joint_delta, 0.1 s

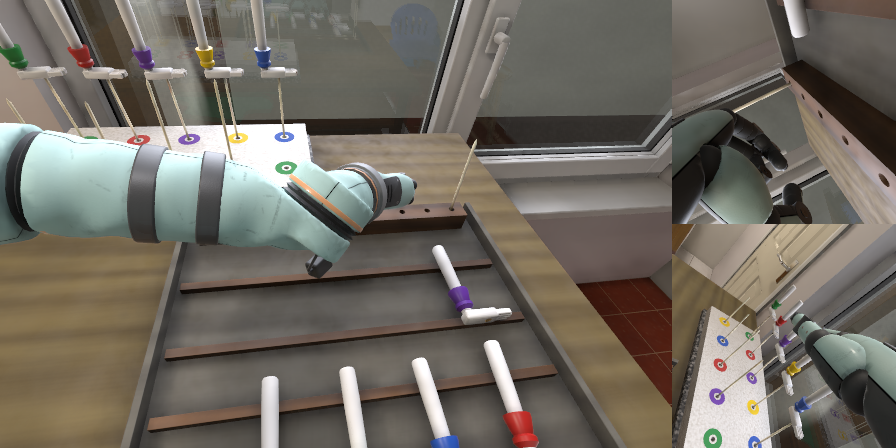R joints 124 60 -60 70 139 -83 7, 656 -88 296, 11 21 -97, 46 85 24, 25, tips 46 87 63, 22 121 81, 3 129 86. L joints 122 33 -90 97 40 -52 31, 641 -139 94, 89 -1 -46, 1 100 -1, 7, tips 14 -26 90, 15 -53 91, 5 -37 62. Torso joints 73. Base. Head -9 23. Camera 289 -15 376, 69 -14 -71, -14 -99 6

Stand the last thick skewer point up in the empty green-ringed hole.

R503500500499501498502499t501500500i500500501m500500501 L518431499433513542469499t500500500i500500500m500500500 T499 B500500500
